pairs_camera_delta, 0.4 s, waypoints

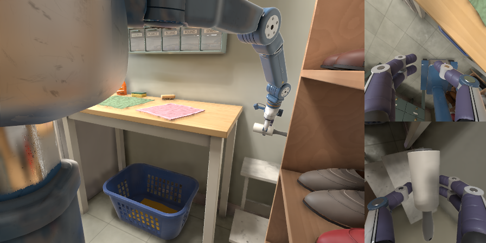R 426 40 901, 7 77 63, 55 -56 62, 42, tips 0 -29 145, 12 30 146, -12 30 146. L -606 -176 849, -2 96 29, 98 -4 21, 31, tips 0 25 146, 12 -23 147, -12 -23 147. Camera 1019, 2 -96 -29

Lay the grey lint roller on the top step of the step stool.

R: position x=-2 y=+107 z=+21 rotation rx=-1.3 ry=+0.6 rz=-0.6 grip=-14 thumb thumb_x=+0 thumb_y=+23 thumb_z=-8 index index_x=+0 index_y=-20 index_z=-6 middle middle_x=+0 middle_y=-19 middle_z=-5 | L: position x=-3 y=+91 z=+28 rotation rx=+0.1 ry=+0.0 rz=+0.0 grip=+1 thumb thumb_x=+0 thumb_y=+0 thumb_z=+0 index index_x=+0 index_y=+0 index_z=+0 middle middle_x=+0 middle_y=+0 middle_z=+0
